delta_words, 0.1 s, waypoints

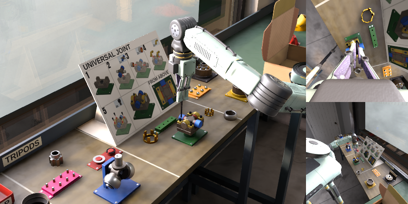R 99 698 1296, 0 100 0, -53 0 85, 4. Base. Camera 876, 0 49 87, 100 0 0

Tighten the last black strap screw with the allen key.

R left 3 near 4 ccw 14 close 4 B500500500
